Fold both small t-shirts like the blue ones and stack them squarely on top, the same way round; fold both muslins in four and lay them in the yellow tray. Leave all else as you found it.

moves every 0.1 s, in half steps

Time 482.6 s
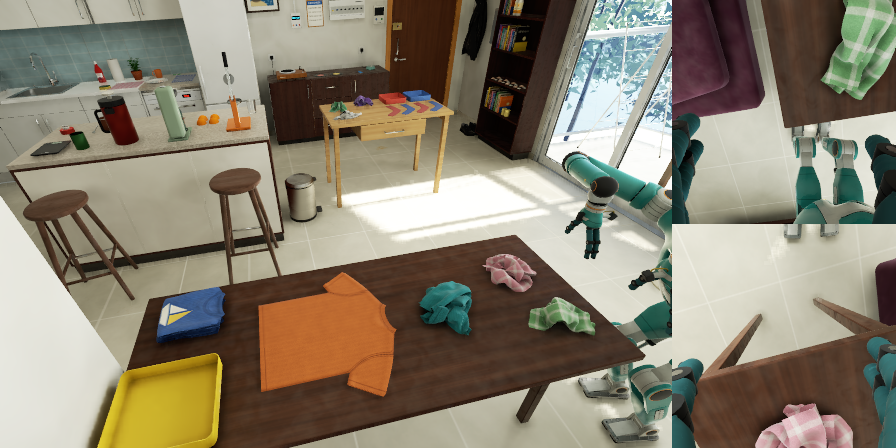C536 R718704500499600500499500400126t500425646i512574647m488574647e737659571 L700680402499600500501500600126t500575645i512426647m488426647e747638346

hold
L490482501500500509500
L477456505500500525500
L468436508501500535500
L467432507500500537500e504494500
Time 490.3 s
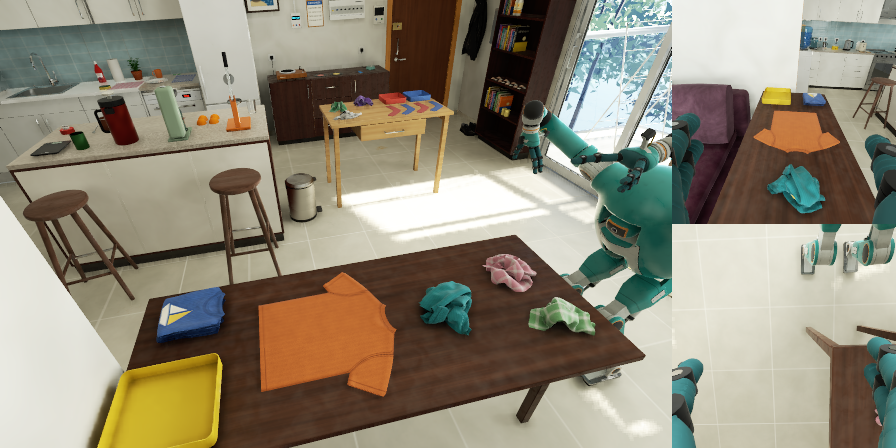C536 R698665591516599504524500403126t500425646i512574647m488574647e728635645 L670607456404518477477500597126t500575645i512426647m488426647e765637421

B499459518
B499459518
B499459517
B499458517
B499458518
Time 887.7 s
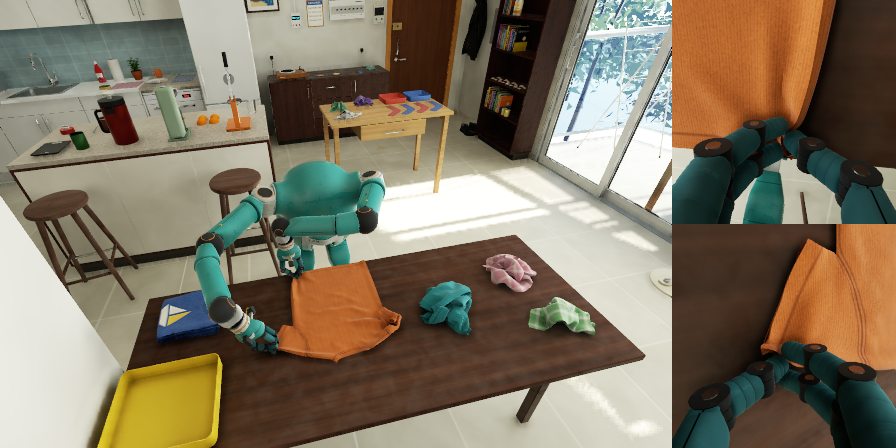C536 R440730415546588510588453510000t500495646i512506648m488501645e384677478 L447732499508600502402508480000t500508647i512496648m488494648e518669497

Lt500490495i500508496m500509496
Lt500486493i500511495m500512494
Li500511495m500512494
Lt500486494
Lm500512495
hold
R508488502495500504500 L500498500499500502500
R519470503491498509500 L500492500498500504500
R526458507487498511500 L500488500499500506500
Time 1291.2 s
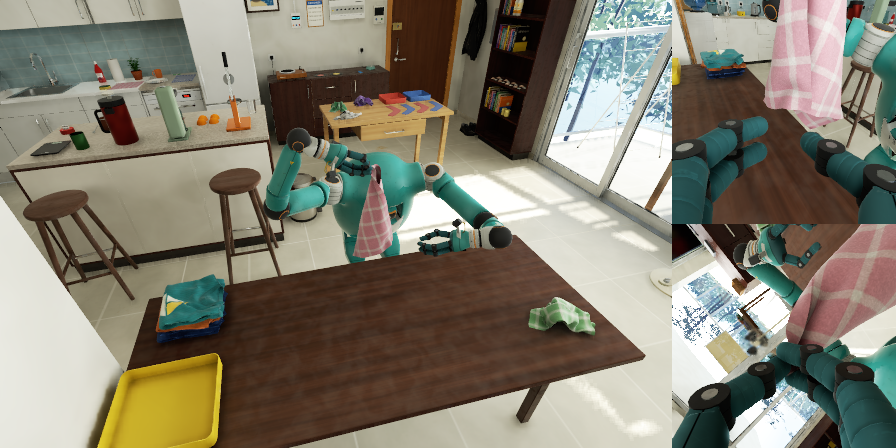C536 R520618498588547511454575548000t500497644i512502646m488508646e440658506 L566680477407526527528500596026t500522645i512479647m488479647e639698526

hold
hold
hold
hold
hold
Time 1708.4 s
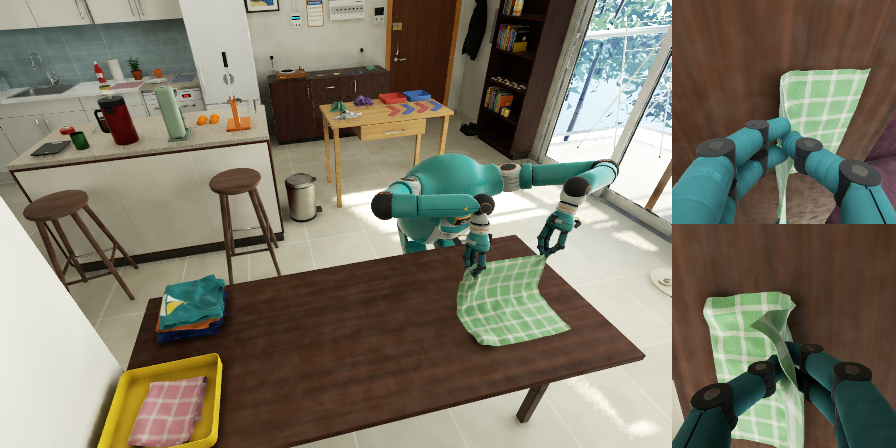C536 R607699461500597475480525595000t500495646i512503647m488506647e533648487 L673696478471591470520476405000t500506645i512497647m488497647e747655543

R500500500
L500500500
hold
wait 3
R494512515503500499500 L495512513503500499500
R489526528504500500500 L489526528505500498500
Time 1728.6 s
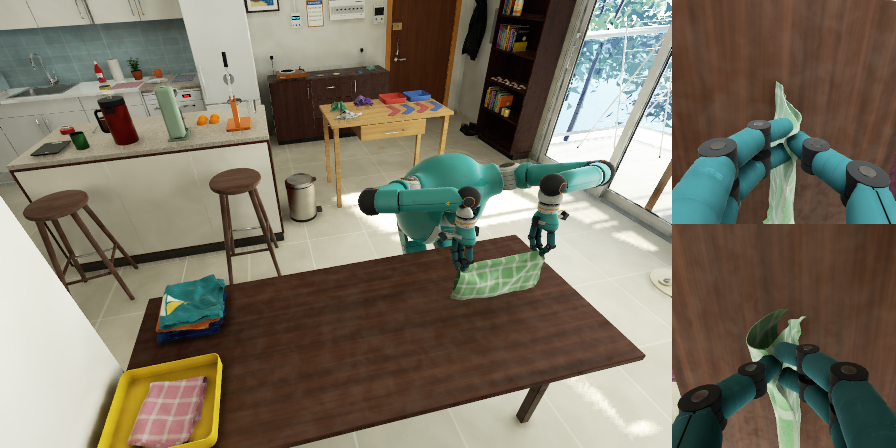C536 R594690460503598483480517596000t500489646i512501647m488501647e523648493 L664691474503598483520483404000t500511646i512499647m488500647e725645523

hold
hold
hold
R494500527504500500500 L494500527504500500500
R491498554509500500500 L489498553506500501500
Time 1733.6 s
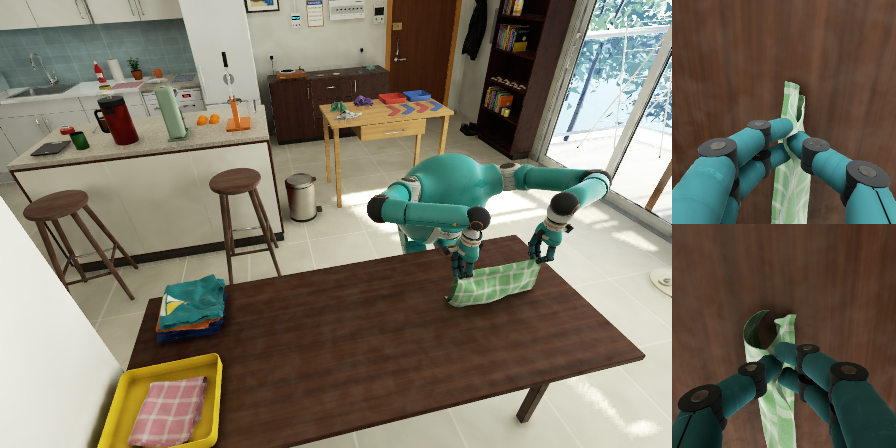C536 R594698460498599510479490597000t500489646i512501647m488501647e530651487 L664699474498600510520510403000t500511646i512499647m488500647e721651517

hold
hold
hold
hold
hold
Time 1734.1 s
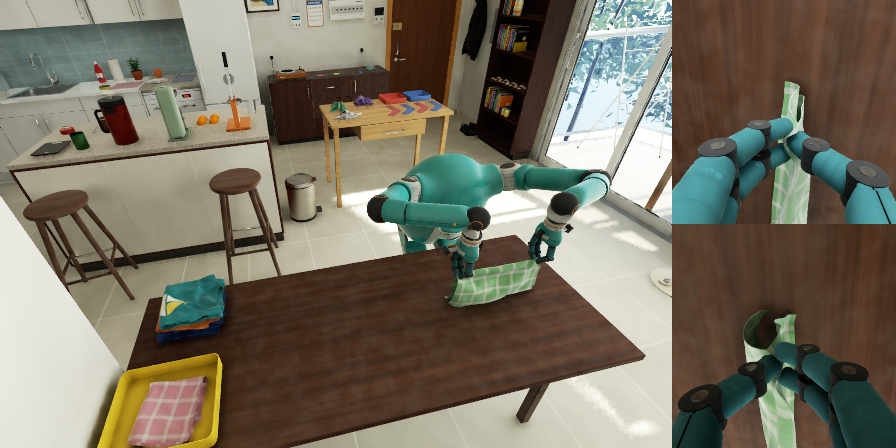C536 R594698460498599510479490597000t500489646i512501647m488501647e530651487 L664699474498600510520510403000t500511646i512499647m488500647e721651517

hold
hold
hold
hold
hold
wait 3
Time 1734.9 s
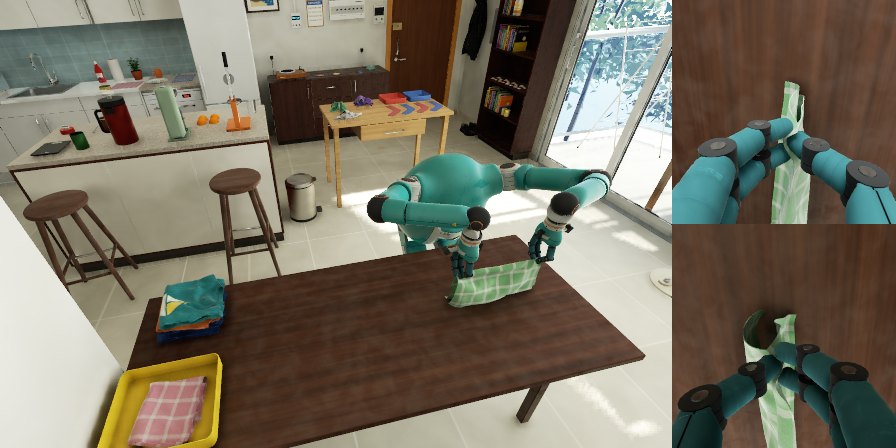C536 R594698460498599510479490597000t500489646i512501647m488501647e530651487 L664699474498600510520510403000t500511646i512499647m488500647e721651517

R502510488 L503510486
R506520473 L506520473
R507526467 L507526467
R508526468 L507528467
R506526472 L506526469
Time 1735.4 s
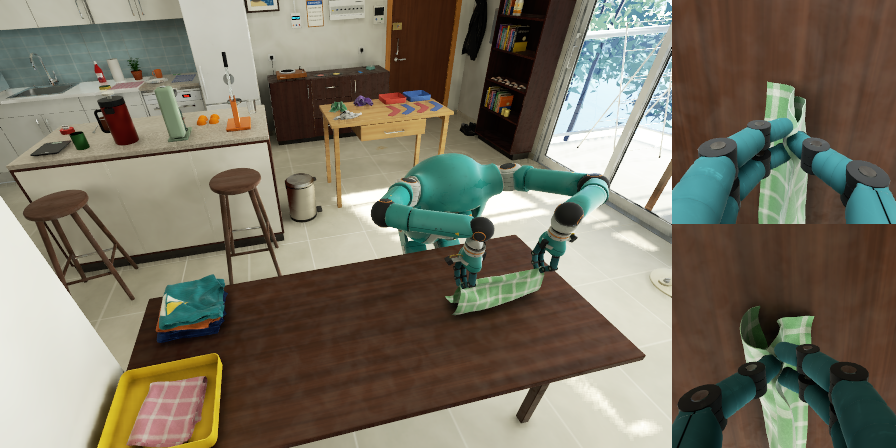C536 R596704453498599511479489597000t500489646i512501647m488501647e533654485 L665704467498599510520510403000t500511646i512499647m488500647e719654514

R505526471 L507526470
R506526469499500502500 L507526470500500500500
R506526469 L506526469
R506526469e517504494 L506524469
R505526471498500499500e515504494 L506526472
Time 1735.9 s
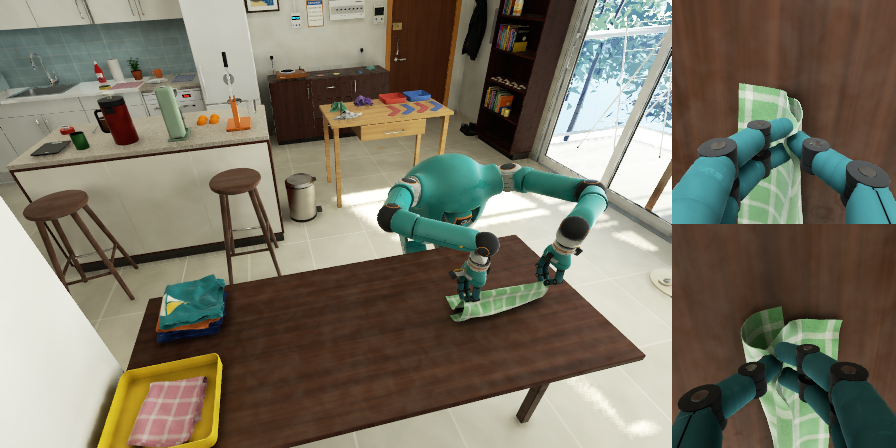C536 R598711444498599510479489597000t500489646i512501647m488501647e538657482 L667711459498599510520510403000t500511646i512499647m488500647e716658511

R506526472e516510493 L506526472
R507526470e519516490 L506526469497500501500
R506528469497500501500 L506528469
R505526471 L506528472
R506526472 L506526472498500499500
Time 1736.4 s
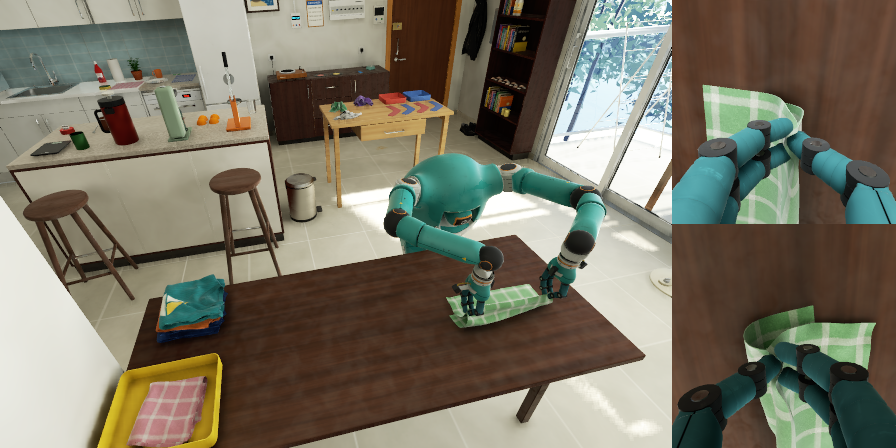C536 R599718436498600509479491597000t500489646i512501647m488501647e543661480 L669719451498600510520510403000t500511646i512499647m488500647e712663508

R505526471498500499500 L507524470
R505528471 L505526471
R506526473 L504526472498500499500
R505526475497500501500 L506526473
R506526473 L507526474496500500500
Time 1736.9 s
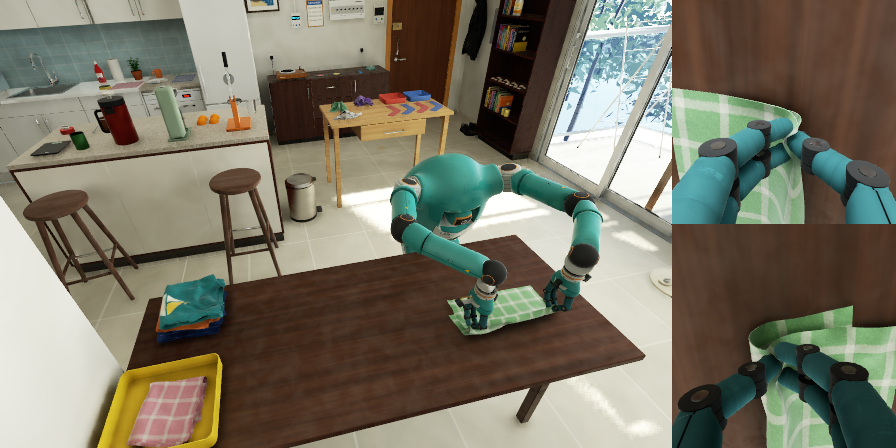C536 R601725429498600508479492598000t500489646i512501647m488501647e549666477 L670726443498600508520508402000t500511646i512499647m488500647e707667505

R506526473 L506526473
R505524475496500498500 L505524475
R501514485 L504516484
R500504496
L500500500498500499500
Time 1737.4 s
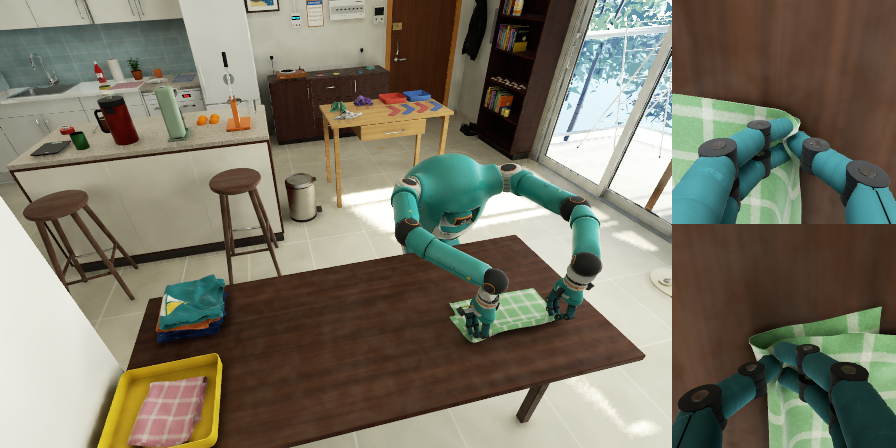C536 R602729425499600507479493598000t500489646i512501647m488501647e553669476 L671730439498600507520507402000t500511646i512499647m488499647e703670503

hold
hold
hold
R502476505496500500500 L502476505496500500500
R501452510491500500500 L501452510490500497500
R502440513488500498500e473460512 L499440513488500498500
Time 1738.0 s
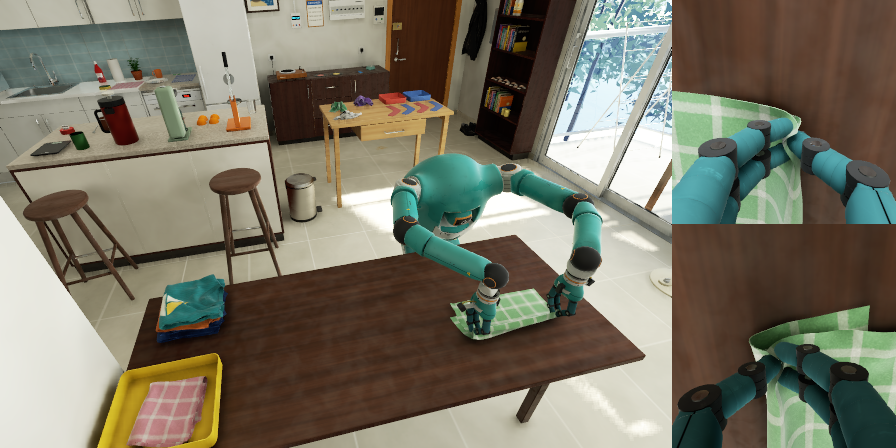C536 R602724425499600503479497598000t500489646i512501647m488501647e550666477 L671725440500600503520503402000t500511646i512499647m488499647e706667505

R502442513489500496500 L499442513488500498500
R500444512489500496500 L500442512489500499500
R501444510489500499500 L501444510488500498500
R506446497488500498500 L507448499488500498500
R513450484486500497500 L513450484486500497500
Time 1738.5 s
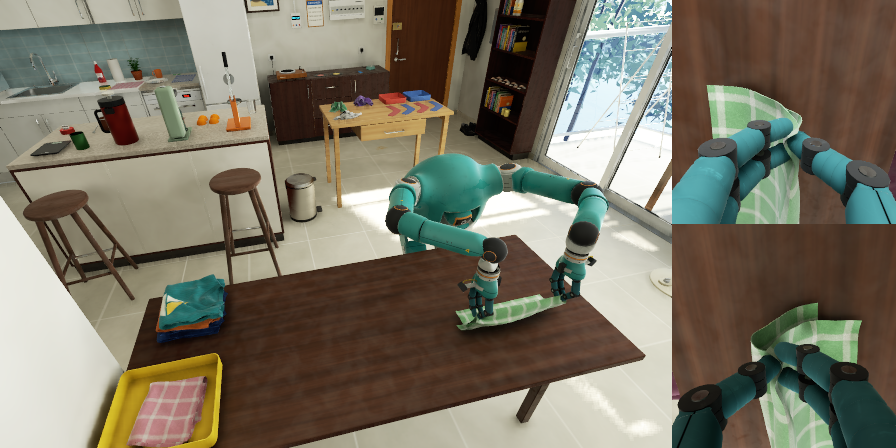C536 R603709427502600491479509597000t500489646i512501647m488501647e545658480 L672709442502600491520491402000t500511646i512499647m488499647e713658509

R514454478484500496500 L515454476486500497500
R516454479483500498500 L514454478484500496500
R514452478483500498500e509476505 L514454478484500496500
R516452479484500496500e511474504 L514452478483500498500
R515452476484500496500 L516454479483500498500
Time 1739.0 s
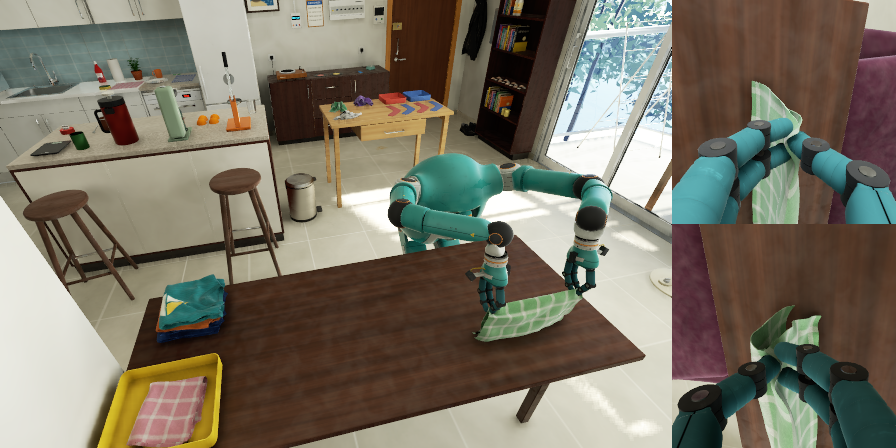C536 R607696421505597477480524595000t500489646i512501647m488501647e547652481 L676697435505597477520476405000t500511646i512499647m488499647e713653511

R516458475483500498500 L517456477484500496500
R519474469481500497500 L520472468482500495500
R522492460480500496500 L522492460480500496500e506494506
R525500454479500497500 L525502454480500496500
R525502454479500497500 L525502454478500495500
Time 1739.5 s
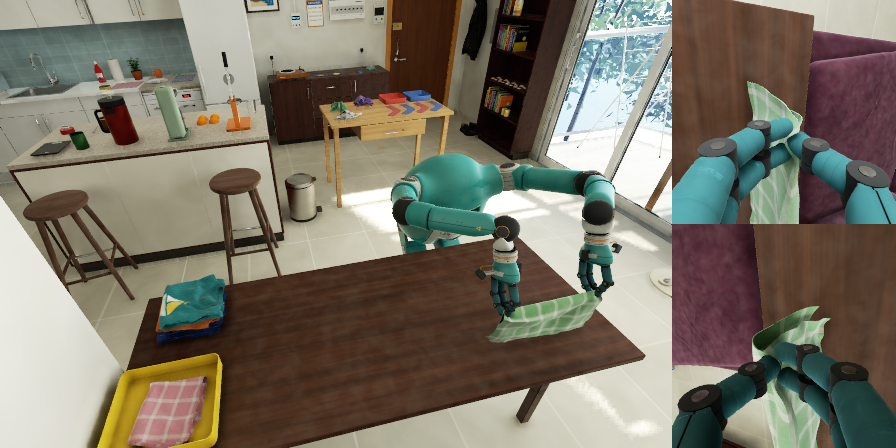C536 R612690412508591460481540590000t500489646i512501647m488501647e551651481 L682690426508591460518459410000t500511646i512499647m488499647e714650513

R525502454478500495500 L525504454478500495500
R520504459480500496500 L525502459479500497500
R512510479486500497500 L513510480488500498500
R504518502 L504518502
R498520512 L497520514498500499500
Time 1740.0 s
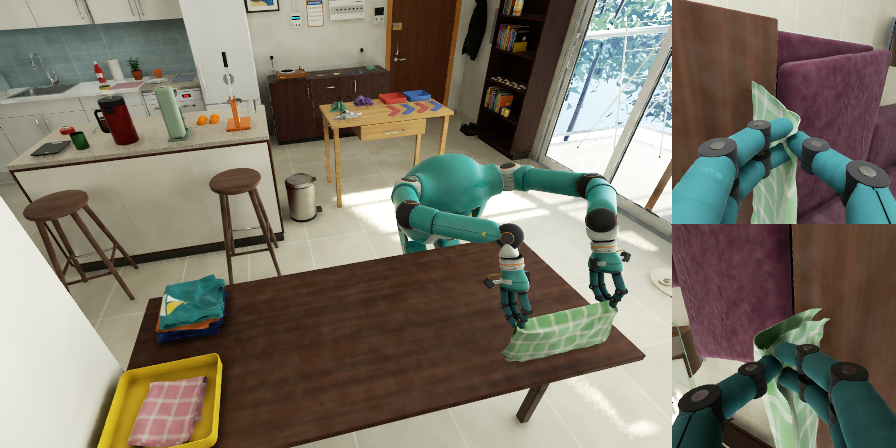C536 R617692404511585448483553583000t500489646i512501647m488501647e552653480 L686693418511585448517447417000t500511646i512499647m488499647e717653513

R496520516 L496520516
R494516527e477496505 L495518525
R493512537e470492509 L491512536
R491506541498498499500e467492509 L492506544499500502500
R491506541 L490506543497500501500
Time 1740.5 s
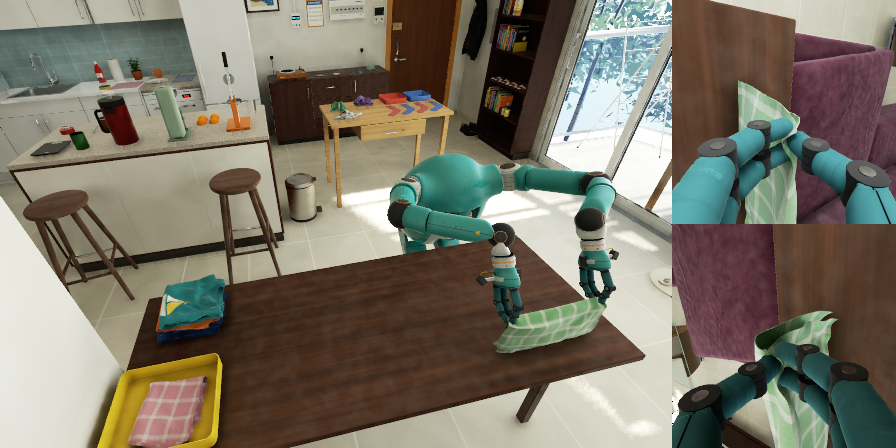C536 R615696412511584447483554582000t500489646i512501647m488501647e545653481 L684696426511584447517446417000t500511646i512499647m488499647e723653517

R491506541 L491508541
R492506539500500500500 L493508537
R495504525 L495504525
R500502509500500500500
hold
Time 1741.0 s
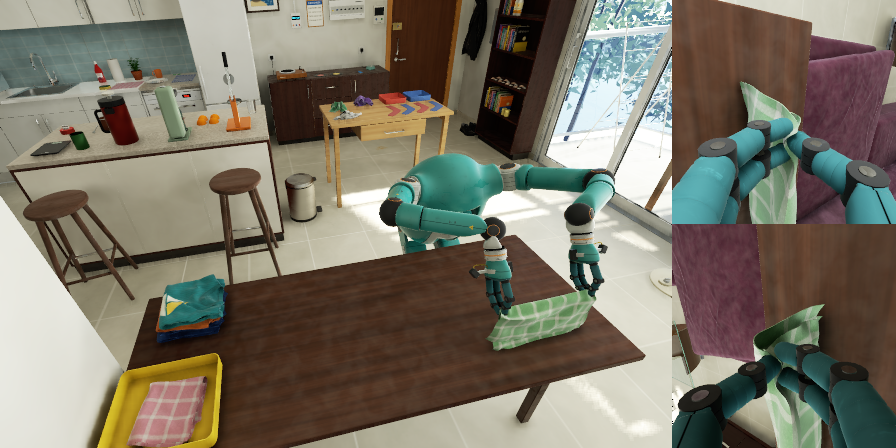C536 R614697420511584447483555582000t500489646i512501647m488501647e540652483 L683698434511584447517445418000t500511646i512499647m488499647e727653521

hold
hold
hold
hold
hold
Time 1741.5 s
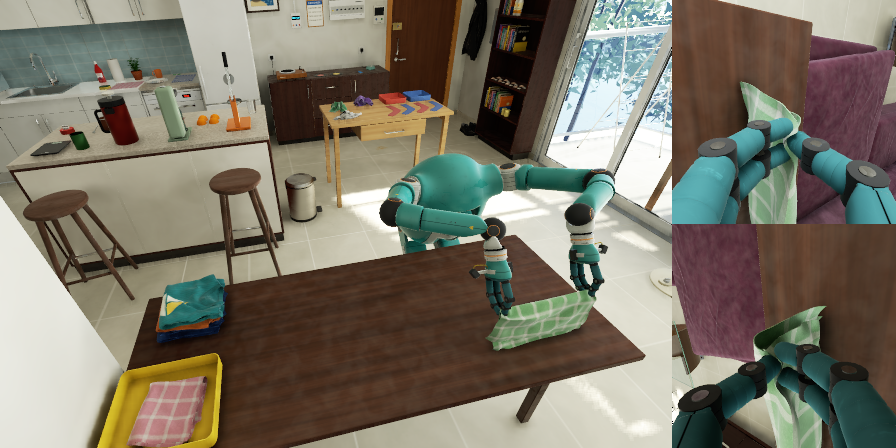C536 R614697419511584447483554582000t500489646i512501647m488501647e540652483 L683698434511584447517446418000t500511646i512499647m488499647e727653520

hold
hold
R500484496497500501500 L500484496496500498500
R501470489494500499500 L503470490494500499500
R501462489492500498500 L501462489494500499500
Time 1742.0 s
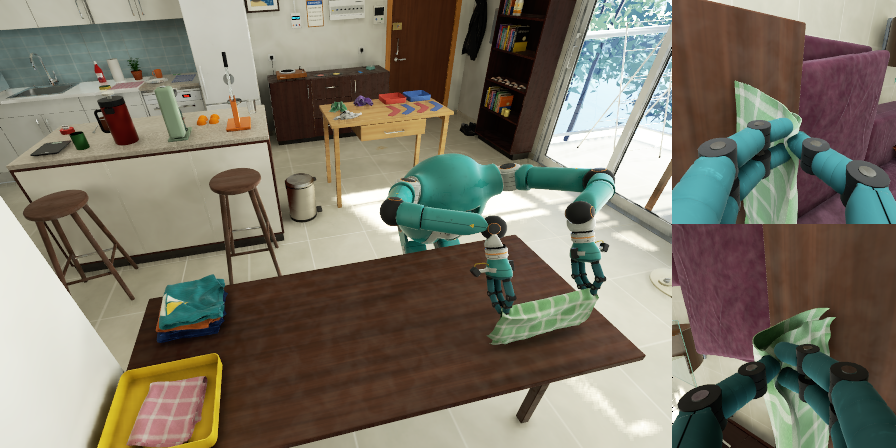C536 R614694418512583445483556581000t500489646i512501647m488501647e540652483 L683695433511583445517444419000t500511646i512499647m488499647e727652521

R503464486492500498500 L503466486492500498500
R506478464491500500500 L506478464490500497500
R511496442489500499500 L512496441488500498500
R514506430488500498500 L516504429488500498500e476508478
R514504428486500497500 L516504429488500498500
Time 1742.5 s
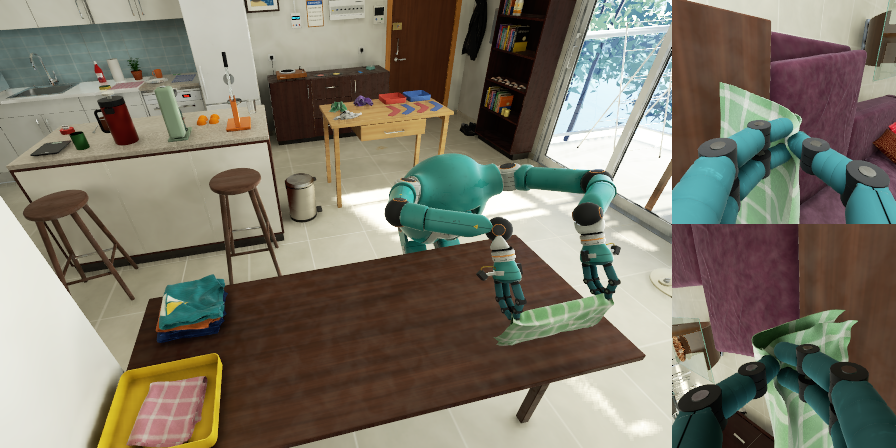C536 R616689407513577438484563576000t500489646i512501647m488501647e545652481 L686690421513577438516437424000t500511646i512499647m488499647e723652517

R515502431486500497500 L515500431486500497500
R514504433486500497500e535512490 L515504431486500497500
R514502430485500499500 L514504428486500497500
R514500430485500499500 L514504430486500497500
R515502431486500497500 L515502431486500497500
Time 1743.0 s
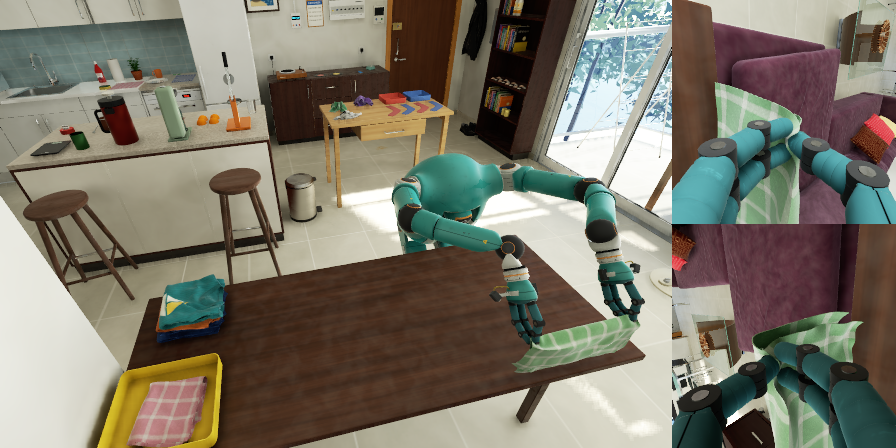C536 R620690388515569429486572567000t500489646i512501647m488501647e556657478 L690691402515569429514428432000t500511646i512499647m488499647e714657510

R512502436488500498500 L514502437486500497500
R508502461492500498500 L509500459
hold
R500498500
L499500502
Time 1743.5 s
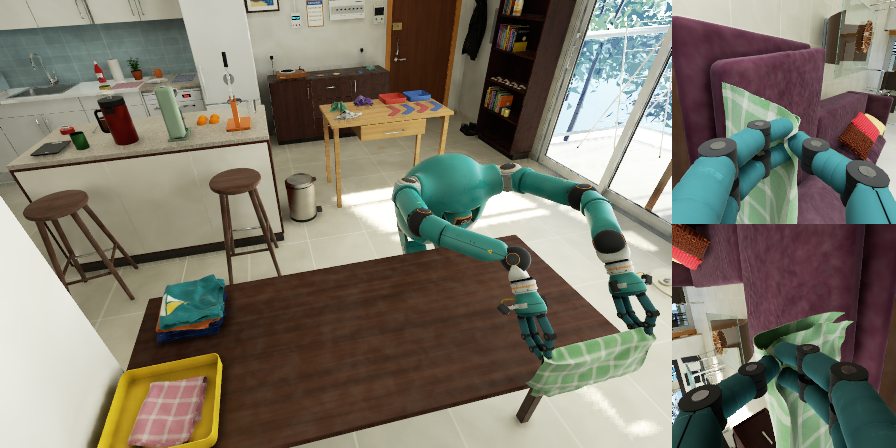C536 R622690379516565425487576563000t500489646i512501647m488501647e563660477 L691691393516564425513423437000t500511646i512499647m488499647e708660507

hold
hold
hold
hold
hold
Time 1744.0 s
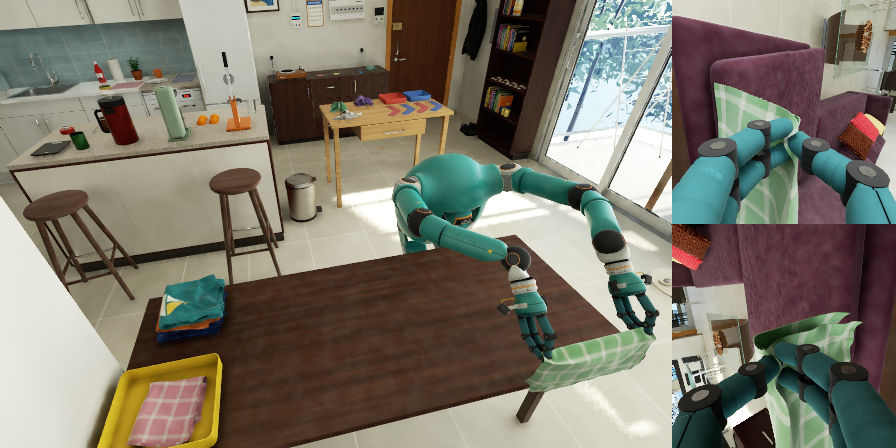C536 R622690379516564425487576563000t500489646i512501647m488501647e563660477 L691691393516564425513423437000t500511646i512499647m488499647e708660507

hold
hold
hold
hold
hold
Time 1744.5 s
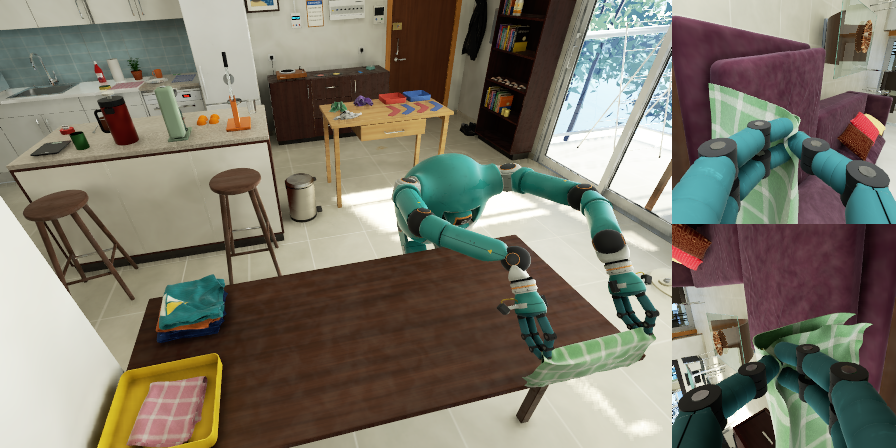C536 R622690379516564425487576563000t500489646i512501647m488501647e563660477 L691691393516564425513423437000t500511646i512499647m488499647e708660507

hold
hold
hold
hold
hold
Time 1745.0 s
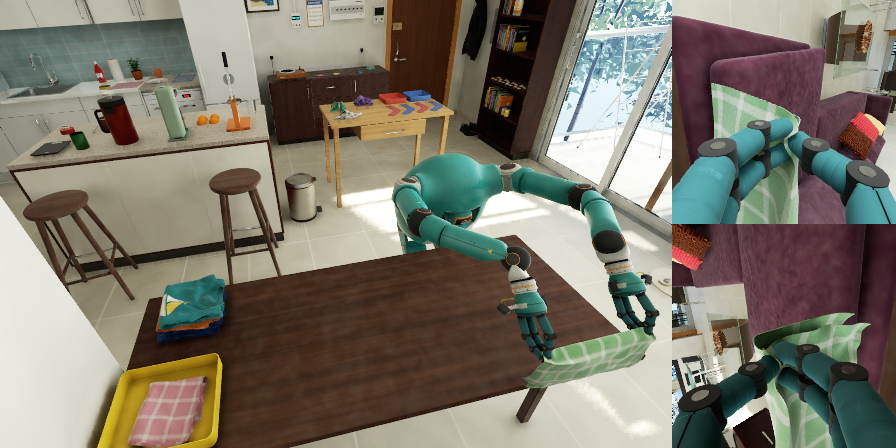C536 R622690379516564425487576563000t500489646i512501647m488501647e563660477 L691691393516564425513423437000t500511646i512499647m488499647e708660507

hold
hold
hold
hold
hold
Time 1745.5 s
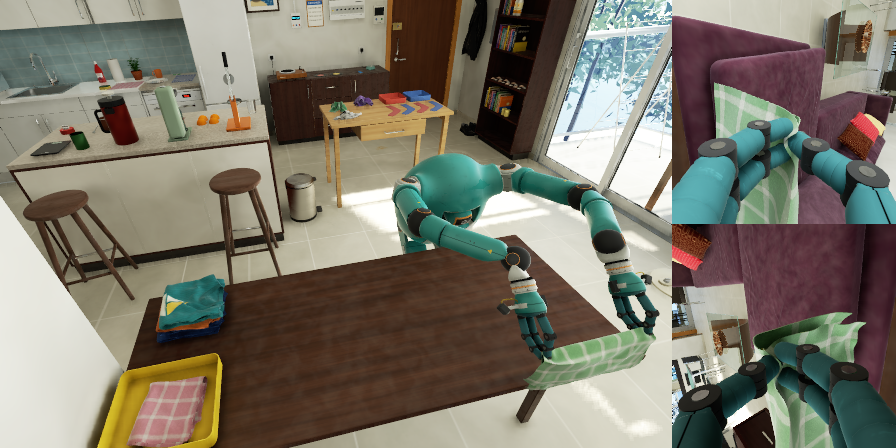C536 R622690379516564425487576563000t500489646i512501647m488501647e563660477 L691691393516564425513423437000t500511646i512499647m488499647e708660507

hold
hold
hold
hold
R500528500 L500528500
R499556502 L499556502
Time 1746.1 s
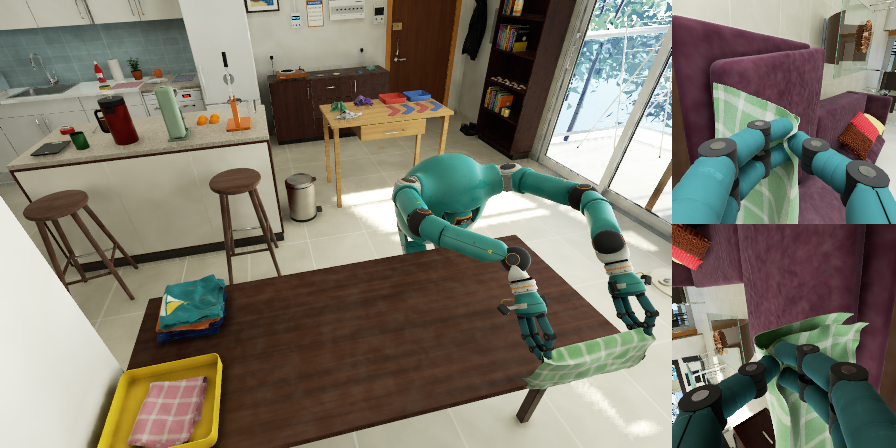C536 R622692379516564425487577563000t500489646i512501647m488501647e562661477 L691693393516564425513423437000t500511646i512499647m488499647e709661507

R499572502 L501570503
R499566502 L501566503
R500566504e492522498 L500566504
R499564506 L499564506
R496546520 L496546520
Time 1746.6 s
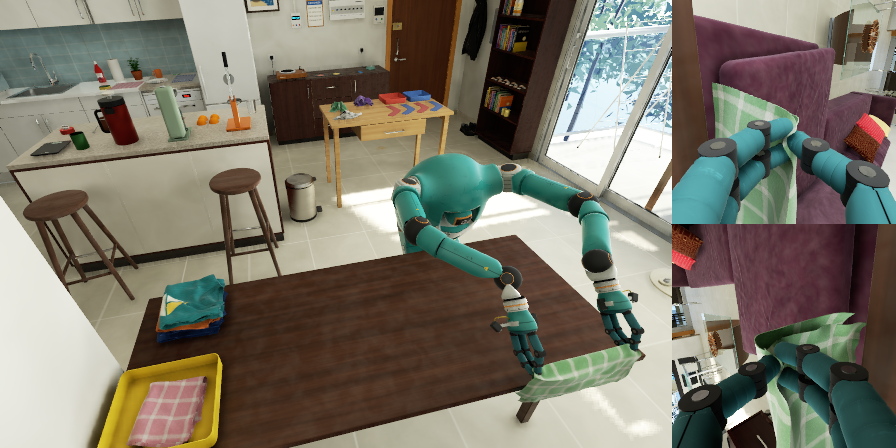C536 R622710380516564425487577563000t500489646i512501647m488501647e560668476 L691711394516564425513423437000t500511646i512499647m488499647e712669507

R491526536502500501500 L492524535502500501500e530496516
R490512543504500502500 L492512544504500502500e530486516
R492512544504500500500 L491512545504500500500
R492514544504500500500 L492516544504500500500
R490516543504500500500 L490516543504500502500
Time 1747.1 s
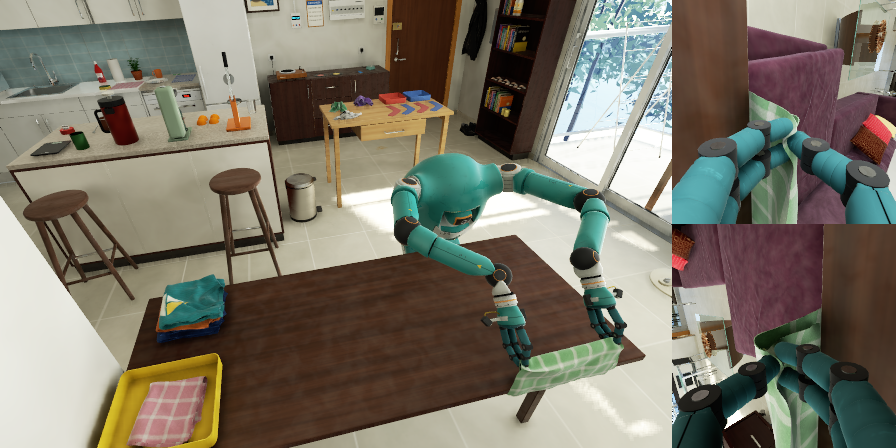C536 R620715391515566427487575565000t500489646i512501647m488501647e551667477 L689716405516566427513425435000t500511646i512499647m488499647e719668511

R490514543504500500500 L491514545504500502500
R491514545504500500500 L491514545504500500500
R491516550504500502500 L490516547504500500500
R489520553504500502500 L489518553504500500500
R490522556504500500500 L487520557504500502500e523494517
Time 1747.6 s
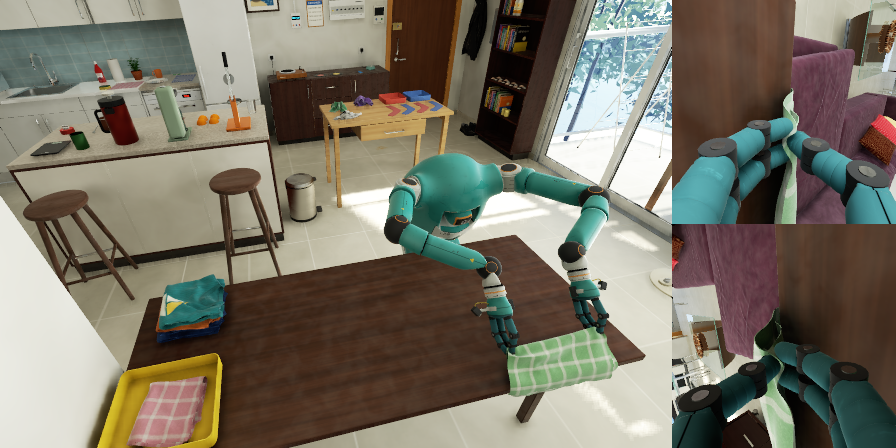C536 R617720404515569429486573567000t500489646i512501647m488501647e543667479 L686721418515569429514427433000t500511646i512499647m488499647e726667516

R488520555504500500500 L488520555504500502500
R490520556504500500500 L488520555504500500500
R490520556504500500500e478494506 L490520556504500500500
R488520555504500500500 L490520556504500500500
R490518556504500502500 L487520557504500500500
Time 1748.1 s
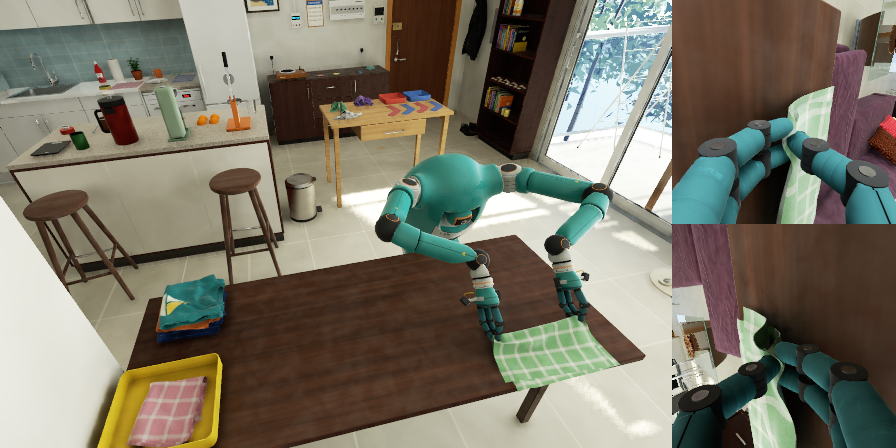C536 R614725419515571431486570570000t500489646i512501647m488501647e536667481 L683726433514571431514429431000t500511646i512499647m488499647e731667520

R489516558504500502500 L487516557
R488512559 L488512559504500502500e514494512
R488508559503500499500 L488508559
R490508560 L488506559
R489508558 L488510559503500499500
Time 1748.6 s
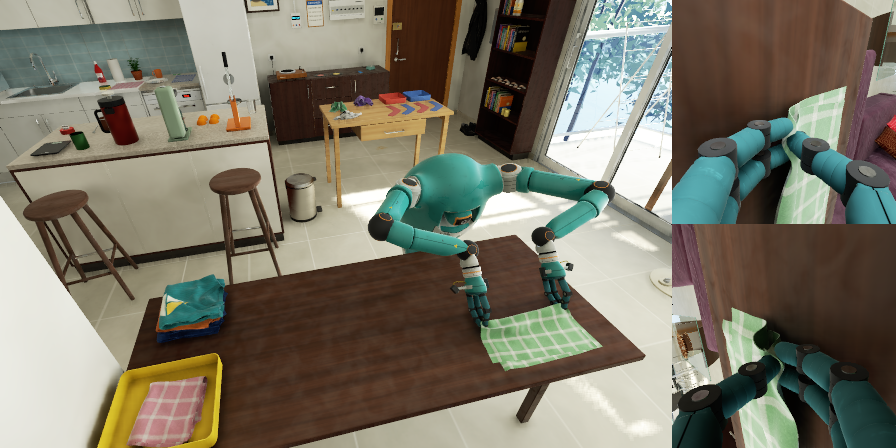C536 R610728435514572433485569571000t500489646i512501647m488501647e530667483 L680729449514572432515431429000t500511646i512499647m488499647e735667524

R489508558502500501500 L488508559
R489506558 L487506557502500501500e506498506
R489502558504500502500 L488502555e504496505
R490502556 L488500555503500499500e504496502
R491502554 L490502556e502496505
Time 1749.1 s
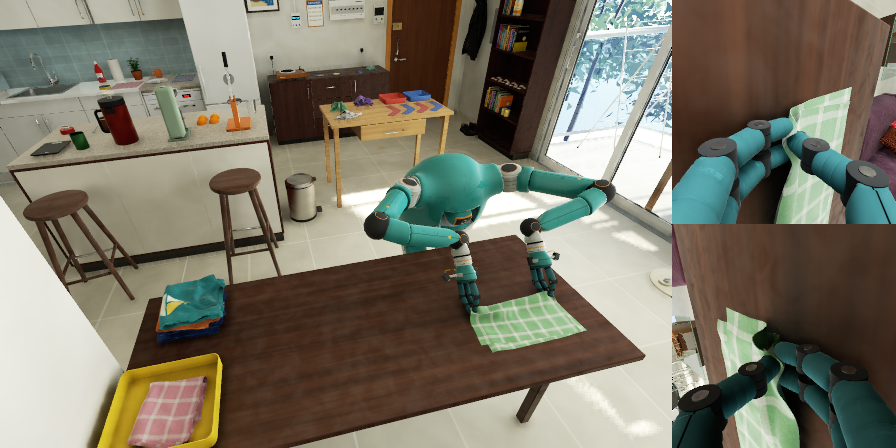C536 R607729451514574434485568572000t500489646i512501647m488501647e527667485 L676730465514573433515432428000t500511646i512499647m488499647e737667526

R488502555503500499500 L490502556
R490500552 L490500552502500501500
R494498531 L492500532
R499500511
hold
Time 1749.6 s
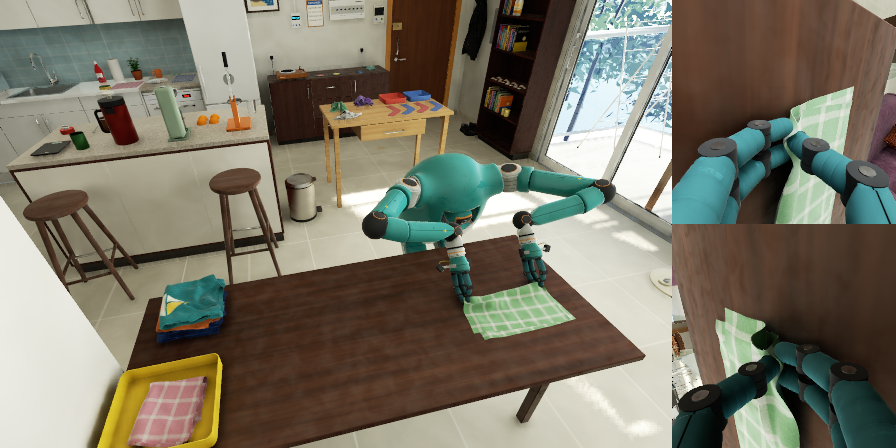C536 R605730461514574434485567573000t500489646i512501647m488501647e526667485 L674730475513574434515433428000t500511646i512499647m488499647e738667526

hold
hold
L499500502i500509496
L500500504502498501500t500493496i500503497m500502497
L500498504t500503498i500491499m500490499
L500498504503500499500t500509500i500483500m500483500
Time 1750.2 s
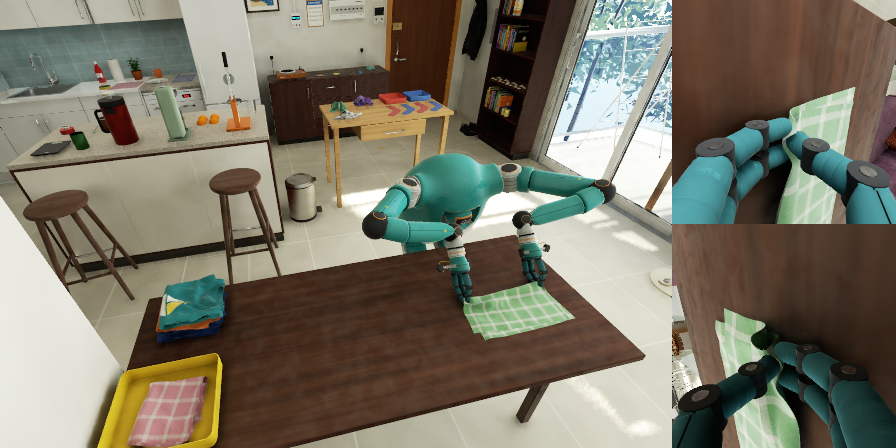C536 R605730461514574435485567573000t500489646i512501647m488501647e526667485 L674730476514575435516433427000t500511645i512497646m488498646e738667526

L500498504t500511501i500482501m500481501
L500498504502500501500i500487501m500487501
L500494509506500501500t500504500
L499488513511500501500
L499486513511500501500
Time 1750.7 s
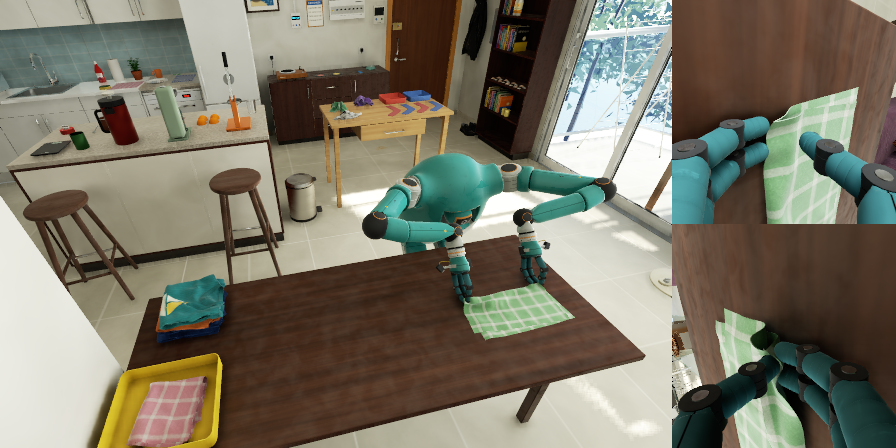C536 R605730461514574435485567573000t500489646i512501647m488501647e526667485 L674729478513578439516437424024t500521646i512480647m488480647e738665527

L499482513511500504500
L496466500516498504500
L492446486519496506500e491458504
L488438480523496508500e487456502
L484440475523496508500e484462496
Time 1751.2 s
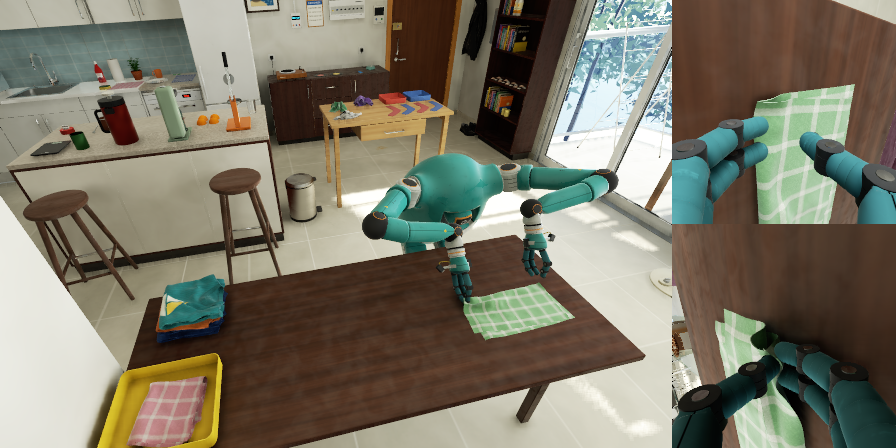C536 R605730461514574435485567573000t500489646i512501647m488501647e526667485 L673719477511587452520451415024t500521645i512480647m488480647e737657529

L464460457516492504500
L443484437510488503500
L431496426508484502500
L432498424506484501500
L433498427504486500500
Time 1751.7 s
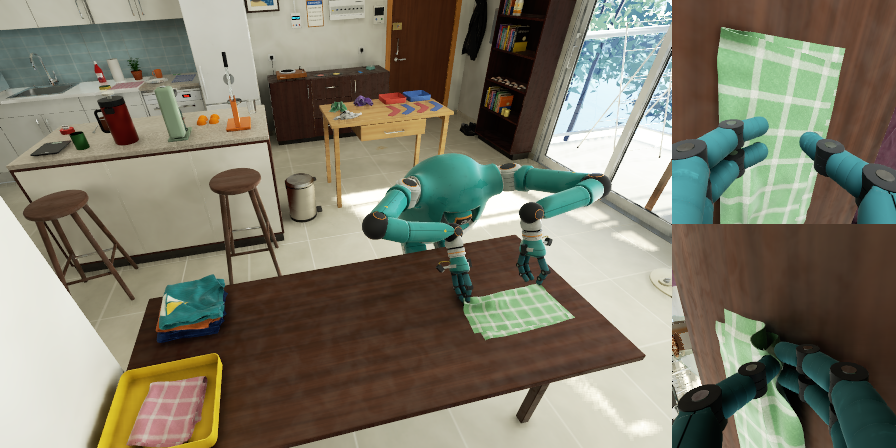C536 R605730461514574435485567573000t500489646i512501647m488501647e526667485 L658713461512592463531461413024t500521645i512480647m488480647e720655514

L433498427504486500500
L431496426506484501500e399504456
L431500426505484503500e397506464
Re504494500 L431520435504484502500
L430544445502484501500
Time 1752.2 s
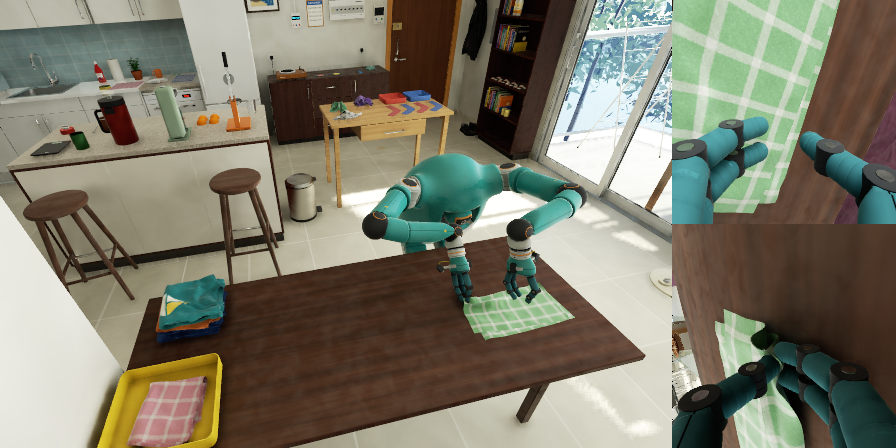C536 R605730461514574435485567573000t500489646i512501647m488501647e526667485 L640714443516595471544467416024t500521645i512480647m488480647e692658503

L429556450501484503500
L435556453501486503500
L457534470499490502500
hold
hold
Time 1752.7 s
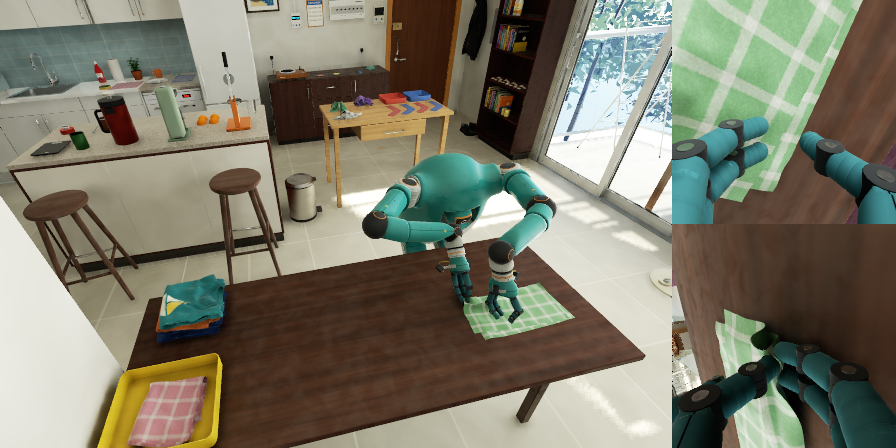C536 R605730461514574435485567573000t500489646i512501647m488501647e526666485 L626725434517595475553469421024t500521645i512480647m488480647e671666500

hold
L501502498
hold
L500504500
L500512500
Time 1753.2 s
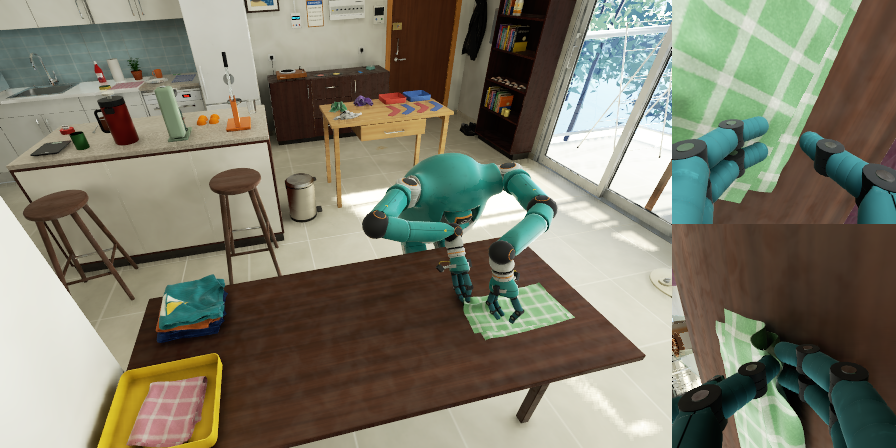C536 R605730461514574435485567573000t500489646i512501647m488501647e526666485 L627725434517595474553469421024t500521645i512480647m488480647e671666500

L500520500
L500522500
L500518500
L500512500
L500510500
